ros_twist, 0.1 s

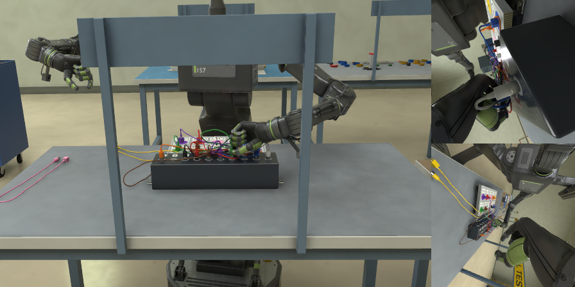R 396 -368 271, 65 57 -51, -65 76 1, 13, tips 15 27 124, 15 66 125, 6 43 74, -10 40 66, -22 39 59. L 482 135 99, 48 -75 -45, 85 53 1, 0, tips 16 -37 105, 18 -58 109, 6 -45 62, -10 -42 56, -22 -42 51. Base. Camera 1688 394 530, -92 -23 -31, -23 97 -2

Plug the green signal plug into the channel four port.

right_twist: {linear: {x: 0.000, y: 0.000, z: 0.000}, angular: {x: 0.00, y: 0.00, z: 0.00}}
right_gripper: {position: 0.013}
right_thumb: {thumb_x: 0.000, thumb_y: 0.000, thumb_z: 0.000}
right_index: {index_x: 0.000, index_y: 0.000, index_z: 0.000}
right_middle: {middle_x: 0.000, middle_y: 0.000, middle_z: 0.000}
right_ring: {ring_x: 0.000, ring_y: 0.000, ring_z: 0.000}
right_little: {little_x: 0.000, little_y: 0.000, little_z: 0.000}
left_twist: {linear: {x: -0.001, y: -0.008, z: 0.010}, angular: {x: 0.00, y: 0.00, z: 0.00}}
left_gripper: {position: 0.000}
left_thumb: {thumb_x: -0.021, thumb_y: 0.141, thumb_z: 0.100}
left_index: {index_x: -0.039, index_y: -0.149, index_z: 0.110}
left_middle: {middle_x: 0.000, middle_y: 0.000, middle_z: 0.050}
left_ring: {ring_x: 0.000, ring_y: -0.002, ring_z: 0.029}
left_little: {little_x: 0.003, little_y: 0.012, little_z: 0.023}
cmd_vel: {linear: {x: 0.000, y: 0.000}, angular: {z: 0.00}}
